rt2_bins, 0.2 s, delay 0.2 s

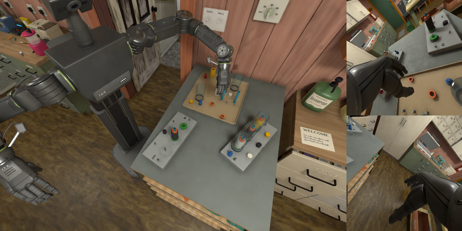R 324 -382 1174, 0 0 -100, 100 0 0, 81, tips 13 -10 103, 18 89 104, 3 90 105, -11 90 102, -24 88 86. L 453 415 1016, 0 -1 -100, -64 76 0, 37, tips 13 -15 104, 20 -64 105, 5 -64 105, -8 -34 55, -18 -33 50. Base. Camera 697 -198 1651, -41 41 -81, 75 67 -4

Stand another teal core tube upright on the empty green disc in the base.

0 128 128 128 128 128 128 0 128 128 128 128 128 128 128 128 128 128 128 128 128 128 128 129 142 116 128 128 128 139 128 128 128 128 128 128 128 128 128 128 128 128 128 128 128 128 128 128
